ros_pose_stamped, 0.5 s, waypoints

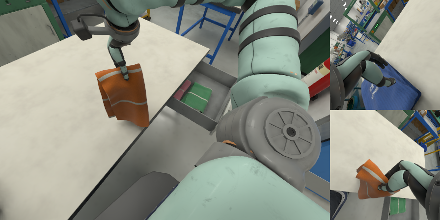R 408 -186 1037, -33 8 -94, 92 -20 -34, 4, tips 9 25 106, 14 42 105, 3 43 106. L 430 239 1002, 0 0 -100, -100 0 0, 40, tips 13 -13 104, 18 -65 105, 3 -66 105. Base. Head -43 49. Camera 141 -53 1307, 34 -45 -83, -67 -73 12
right_pose: {position: {x: 0.4080, y: -0.1862, z: 1.0373}, orientation: {x: -0.767, y: -0.618, z: 0.106, w: 0.138}}
right_gripper: {position: 0.0044}
right_thumb: {thumb_x: 0.0089, thumb_y: 0.0252, thumb_z: 0.1057}
right_index: {index_x: 0.0143, index_y: 0.0417, index_z: 0.1050}
right_middle: {middle_x: 0.0032, middle_y: 0.0427, middle_z: 0.1060}
left_pose: {position: {x: 0.4304, y: 0.2395, z: 1.0024}, orientation: {x: 0.706, y: -0.708, z: 0.001, w: 0.002}}
left_gripper: {position: 0.0399}
left_thumb: {thumb_x: 0.0127, thumb_y: -0.0129, thumb_z: 0.1043}
left_index: {index_x: 0.0175, index_y: -0.0652, index_z: 0.1050}
left_middle: {middle_x: 0.0034, middle_y: -0.0657, middle_z: 0.1051}
base: {forward: 0.0000, left: 0.0000, turn_left: 0.000}
head: {pan: -0.751, tilt: 0.851}

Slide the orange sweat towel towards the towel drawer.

right_pose: {position: {x: 0.4088, y: -0.2087, z: 1.0381}, orientation: {x: -0.781, y: -0.600, z: 0.106, w: 0.136}}
right_gripper: {position: 0.0000}
right_thumb: {thumb_x: 0.0145, thumb_y: 0.0525, thumb_z: 0.0960}
right_index: {index_x: 0.0166, index_y: 0.0298, index_z: 0.0996}
right_middle: {middle_x: 0.0045, middle_y: 0.0350, middle_z: 0.1016}
left_pose: {position: {x: 0.4304, y: 0.2393, z: 1.0024}, orientation: {x: 0.706, y: -0.708, z: 0.001, w: 0.001}}
left_gripper: {position: 0.0400}
left_thumb: {thumb_x: 0.0131, thumb_y: -0.0125, thumb_z: 0.1047}
left_index: {index_x: 0.0178, index_y: -0.0661, index_z: 0.1056}
left_middle: {middle_x: 0.0035, middle_y: -0.0660, middle_z: 0.1048}
head: {pan: -0.749, tilt: 0.851}
